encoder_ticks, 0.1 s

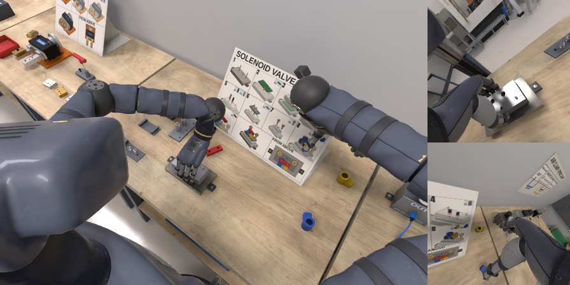R joints 114 42 -108 106 -106 103 -61, 543 -255 252, 0 0 -100, 50 -87 0, 96, tips 15 -12 123, 21 106 124, 4 106 125, -13 107 122, -28 104 102. L joints 83 20 -103 80 112 -100 -134, 449 114 46, 1 2 -100, 97 -23 0, 49, tips 16 -15 125, 21 -80 126, 4 -80 125, -12 -79 122, -28 -88 110. Torso joints 754. Base. Camera 62 -182 799, 54 28 -79, 43 -90 -3
3344,2527,822,3256,846,3216,1350,96,15,-12,123,21,106,124,4,106,125,-13,107,122,-28,104,102,2987,2278,880,2954,3318,907,529,49,16,-15,125,21,-80,126,4,-80,125,-12,-79,122,-28,-88,110,754,0,0,2048

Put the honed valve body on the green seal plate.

3343,2526,822,3255,846,3216,1349,96,15,-12,123,21,106,124,4,106,125,-13,107,122,-28,104,102,2986,2277,879,2950,3317,908,527,50,16,-14,125,21,-81,126,4,-82,125,-13,-82,122,-28,-89,110,754,0,0,2048
